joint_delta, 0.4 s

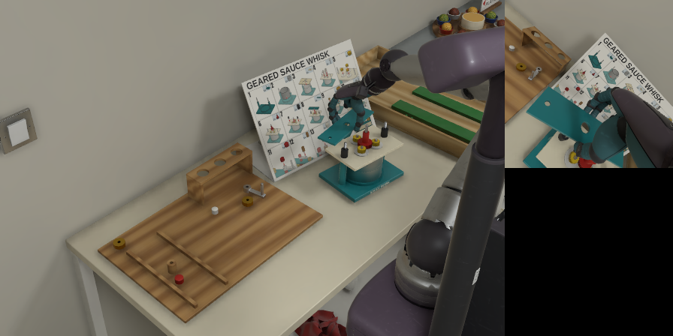R joints 84 53 68 86 -34 40 -26, 534 -315 224, 1 0 -100, 99 11 0, 49, tips 15 13 124, 24 77 125, 6 77 125, -10 42 56, -22 42 51. Torso joints 719. Base. Camera -365 906 1248, 57 -55 -62, -70 -71 -1

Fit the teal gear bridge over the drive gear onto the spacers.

R506456449478509477584485t501518498i499491499m500491498r500499501l500500500 B500500500
